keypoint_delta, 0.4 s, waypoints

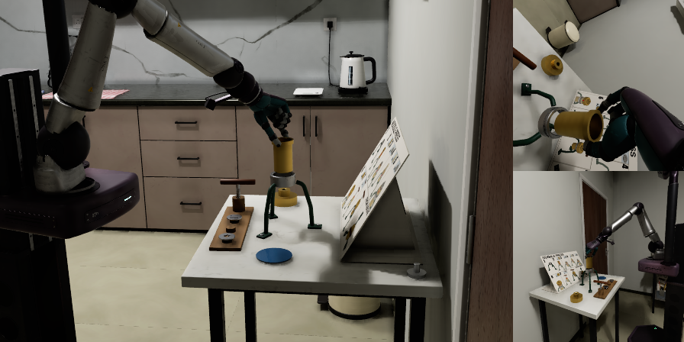R 56 385 1638, 48 86 -20, 38 0 93, 34, tips 16 13 124, 16 79 125, 6 45 62, -10 43 56, -22 42 51. Base. Camera 630, -1 28 96, 100 3 0

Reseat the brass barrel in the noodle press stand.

R498507500506501514494501486t500523496i502478496m500500500r500500500l500500500 B500500500
